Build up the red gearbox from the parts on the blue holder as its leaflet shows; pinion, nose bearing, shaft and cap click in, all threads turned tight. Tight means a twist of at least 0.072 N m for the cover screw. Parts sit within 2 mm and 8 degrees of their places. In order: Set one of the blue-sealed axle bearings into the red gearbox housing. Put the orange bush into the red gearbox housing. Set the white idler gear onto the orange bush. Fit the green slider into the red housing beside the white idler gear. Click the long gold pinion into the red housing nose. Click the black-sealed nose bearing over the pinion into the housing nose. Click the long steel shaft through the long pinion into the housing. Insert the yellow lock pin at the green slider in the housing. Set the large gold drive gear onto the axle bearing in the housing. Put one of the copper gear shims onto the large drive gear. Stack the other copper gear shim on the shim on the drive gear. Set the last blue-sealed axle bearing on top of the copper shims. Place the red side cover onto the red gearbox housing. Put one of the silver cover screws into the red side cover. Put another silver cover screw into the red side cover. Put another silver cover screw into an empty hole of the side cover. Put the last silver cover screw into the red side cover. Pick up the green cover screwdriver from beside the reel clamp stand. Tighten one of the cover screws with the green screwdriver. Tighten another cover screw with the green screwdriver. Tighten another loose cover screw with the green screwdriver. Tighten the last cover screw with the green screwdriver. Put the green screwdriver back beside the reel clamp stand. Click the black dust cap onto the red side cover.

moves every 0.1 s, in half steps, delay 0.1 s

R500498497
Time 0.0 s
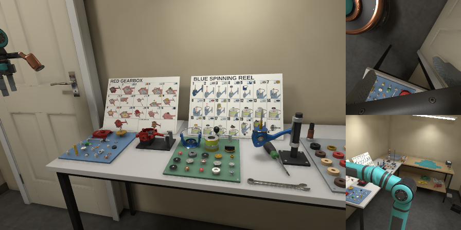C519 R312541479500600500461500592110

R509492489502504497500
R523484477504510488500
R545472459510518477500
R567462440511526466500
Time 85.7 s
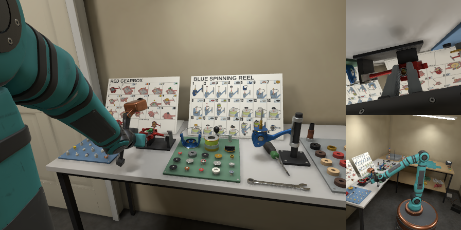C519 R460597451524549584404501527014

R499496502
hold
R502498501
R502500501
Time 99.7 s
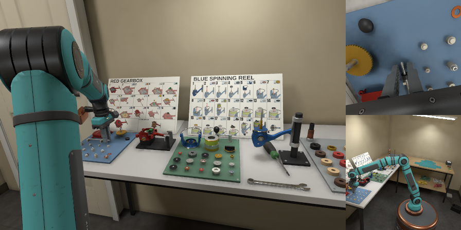C519 R412606474500600500473500404006

hold
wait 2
R502480497500506500500
R505462491500514500500
R519450469500536500500
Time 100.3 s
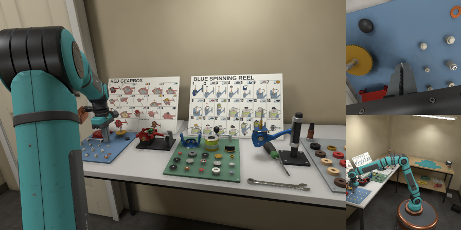C519 R412605474500600499472499404004

R537452440500556500500
R554460411500566500500
R566470389500566500500
R572476379500566500500
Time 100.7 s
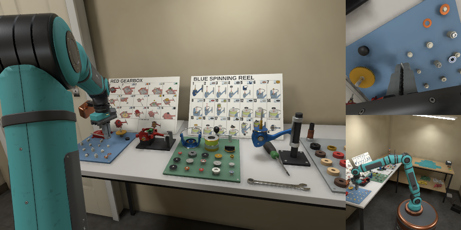C519 R418598465500600499446499416004

R574482375501570498500
R576484374501574498500
R577486372500576500500
R577484372500574500500
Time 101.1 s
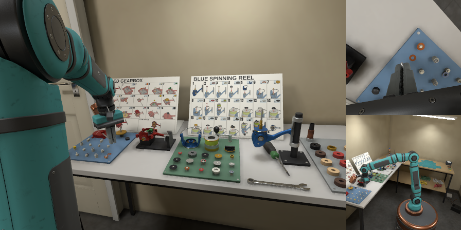C519 R429596445500600500418500443004

R577486372498572499500
R577488372498572499500
R576496379498572499500
R566508409500578497500
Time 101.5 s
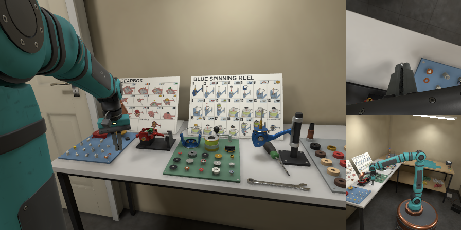C519 R441594425499600500402499480004

R555520446500580497500
R539520492498566499500
R527512524500544500500
R515504529
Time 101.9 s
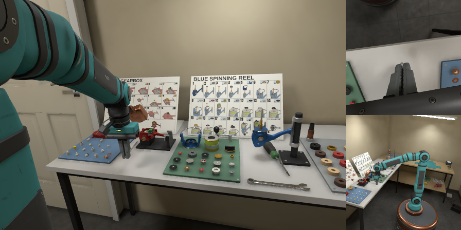C519 R450597417500600500402500521004

hold
R504498505501504498500
hold
hold
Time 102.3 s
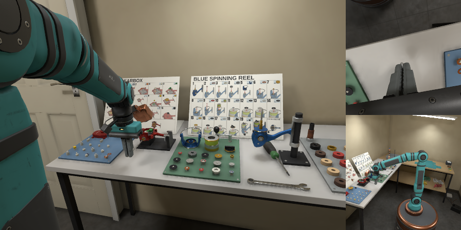C519 R451597421500600500404500527004

hold
R500498500
R500498503
hold
R502498504
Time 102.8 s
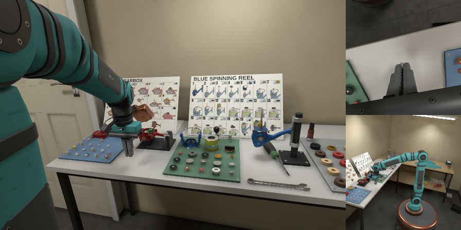C519 R451597421500600500404500527004

R502498504
R502498504
hold
R502496501
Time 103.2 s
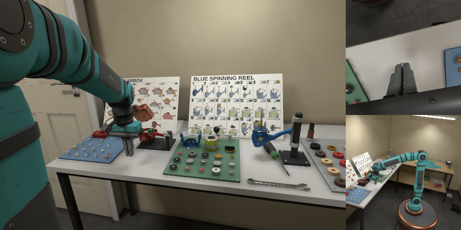C519 R451597422500600500404500527004

hold
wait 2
R506498515
R510498533
R515498552
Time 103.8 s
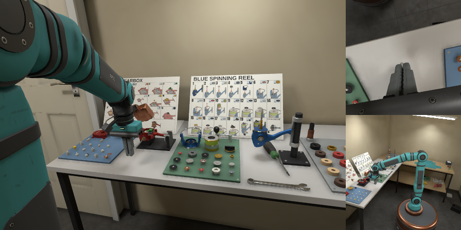C519 R452597422500600500404500527004

R518498562
R520498566
R518498568
R518498562
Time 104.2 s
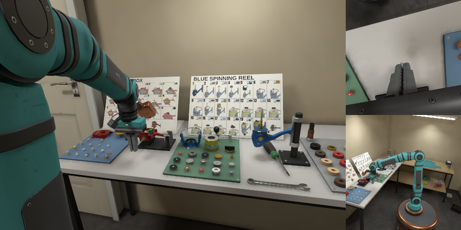C519 R454597432500600500404500527004

R515498552
R512498540
R509498530
R509496525
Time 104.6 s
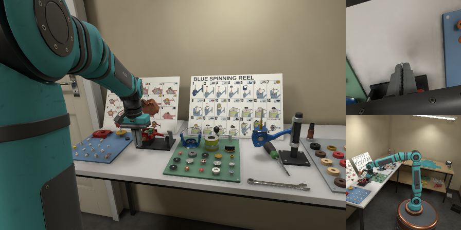C519 R457597441500600500404500527004

R508496522
R507498521
R507498521
R507498521
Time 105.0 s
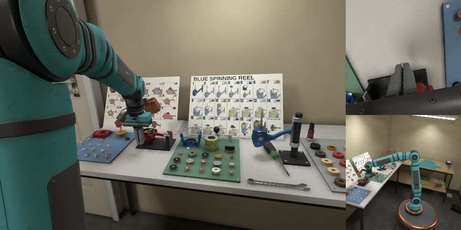C519 R458597445500600500404500527004

R506498522
R506498522
hold
hold
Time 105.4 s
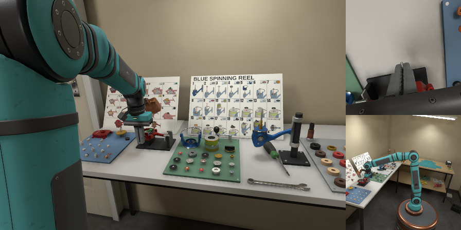C519 R458597446500600498404501527004

hold
R505498514
R503498510
R500498503
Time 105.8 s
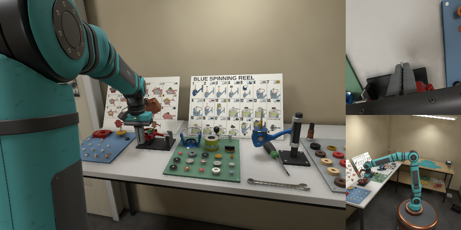C519 R458597446500600497404501527004

R500498500
R500498500
R500498500506500499510
hold
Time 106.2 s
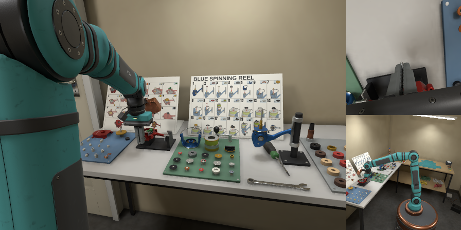C519 R458597446500600498404500527004

hold
hold
hold
hold
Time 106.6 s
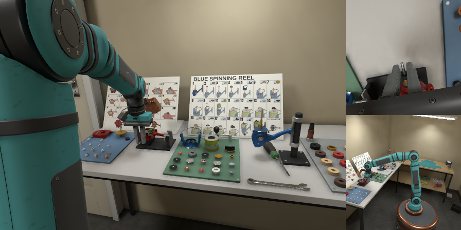C519 R458597446500600499404500527013

R500476500
R497454500502502501500
R484434501500512500500
R466426504500522500500
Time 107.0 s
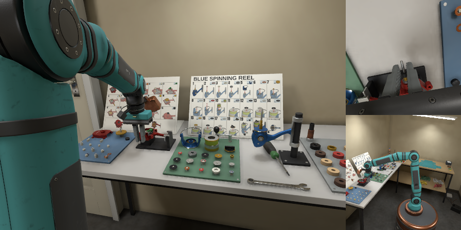C519 R458594446500600499404500528014

R431444510500530500500
R399466515500534500500
R376488520500534500500
R367500521500532500507
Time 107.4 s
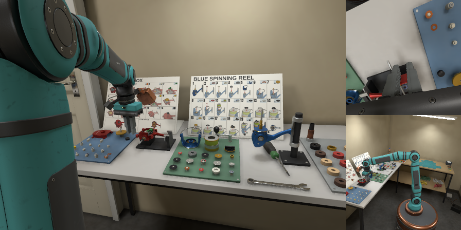C519 R447586448500600499409500543014

R364508521500532500500
R364512521502532501500
R366514522502534501500
R366512522502534501500
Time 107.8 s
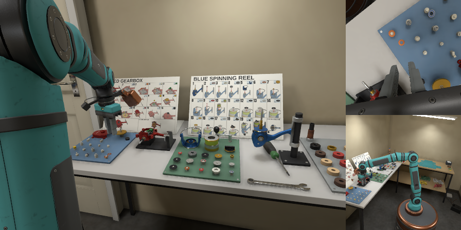C519 R425587452501600499419501558021

R364512521500534500500
R364514521500534500500
R364516521502532501500
R367520521500530503500
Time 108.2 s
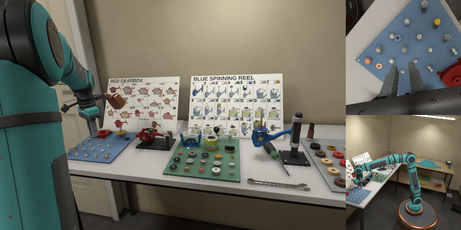C519 R404590456501600500431501572021

R374528518500530503500
R387538518502532501500
R416546513500530500500
R448546508502526501500
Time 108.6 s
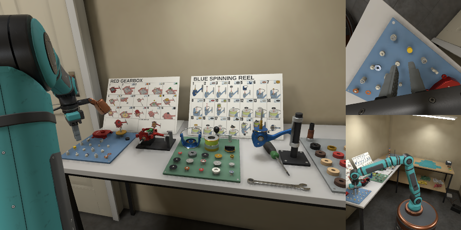C519 R384595460501600500445500583021

R476534502
hold
hold
hold
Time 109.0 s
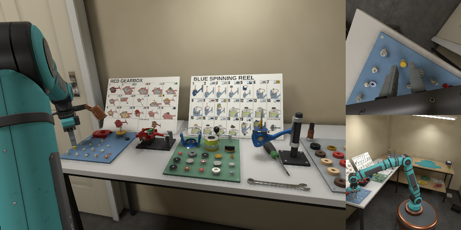C519 R379601460500600500452500588021

hold
R501506498
R501512498
R501518498
R501518498
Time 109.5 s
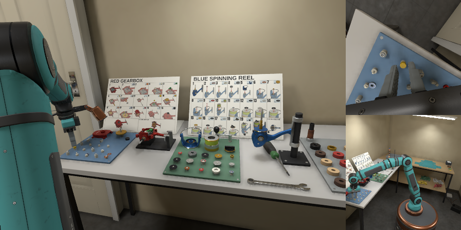C519 R379602460500600500452500588021

R501514498
hold
hold
hold
